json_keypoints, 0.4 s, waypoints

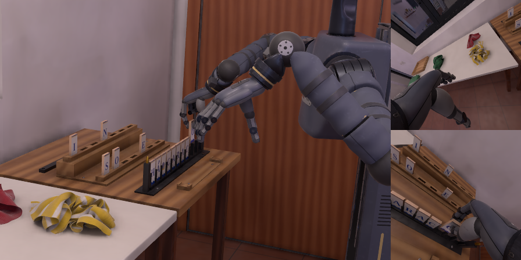R 430 -314 124, 2 -1 -100, 93 -37 2, 3, tips 15 38 124, 23 56 125, 7 56 125, -10 43 56, -22 42 51. L 381 438 293, 0 0 -100, -100 0 0, 96, tips 15 12 123, 21 -106 124, 4 -106 125, -13 -107 122, -28 -104 102. Base. Camera 515 1777 654, -5 -97 -25, -100 3 6
{"right": {"points": [427.7, -312.7, 244.3, 419.3, -309.7, 124.0, 440.7, -318.3, 124.5], "thumb": [15.1, 38.0, 123.8], "index": [23.1, 55.9, 125.2], "middle": [6.6, 56.2, 124.8], "ring": [-10.0, 43.2, 55.8], "little": [-22.0, 42.0, 50.7]}, "left": {"points": [380.8, 437.6, 413.3, 322.8, 437.6, 293.3, 438.8, 437.5, 293.3], "thumb": [15.1, 12.0, 123.1], "index": [21.1, -105.7, 124.2], "middle": [4.0, -106.2, 125.3], "ring": [-12.5, -106.9, 121.5], "little": [-28.1, -104.4, 102.2]}, "base": [0.0, 0.0, 0.000]}

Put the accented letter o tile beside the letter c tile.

{"right": {"points": [426.1, -309.6, 238.5, 422.0, -306.9, 118.1, 441.2, -314.3, 119.1], "thumb": [16.5, 52.9, 118.6], "index": [21.7, 47.7, 122.2], "middle": [5.4, 49.0, 121.0], "ring": [-10.2, 43.5, 55.7], "little": [-21.6, 42.0, 50.6]}, "left": {"points": [380.8, 437.8, 413.2, 322.8, 437.8, 293.2, 438.8, 437.6, 293.3]}}
